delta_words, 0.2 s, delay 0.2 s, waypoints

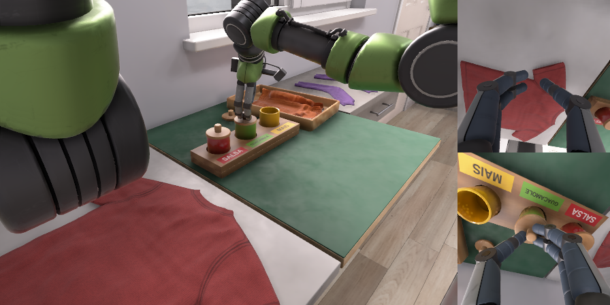R 34 287 701, -10 99 4, -31 0 -95, 7, tips 0 -19 145, 12 7 145, -12 4 146. L -321 251 489, 0 100 0, 55 0 84, 19, tips 0 19 145, 12 -17 146, -12 -17 147. Base. Camera 1173, -1 50 87, 100 3 0

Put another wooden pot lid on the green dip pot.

R down 1 cw 2 close 1t500500500i500501500m500501501 L right 0 close 1t500501501i500500500m500499500 B500501500
